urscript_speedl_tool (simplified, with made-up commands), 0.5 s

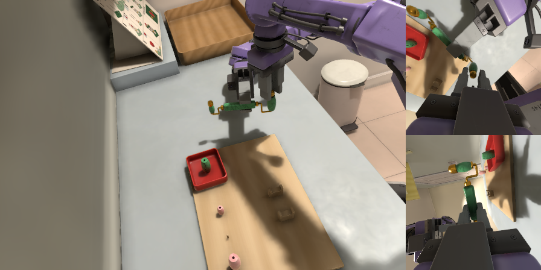R 21 495 574, -7 2 -100, 0 100 2, 19. L 85 457 567, 0 100 0, 81 0 59, 26. Base. Camera 604, -13 71 69, 98 18 0

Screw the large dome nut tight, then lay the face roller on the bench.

right: speedl(in_tool([0.000, 0.000, 0.000, 0.00, 0.00, 0.00]), a=5)
right: rq_move(255)
left: speedl(in_tool([0.000, 0.000, 0.000, 0.00, 0.00, 1.22]), a=5)
left: rq_move(255)
set_base([0.000, 0.000, 0.000])
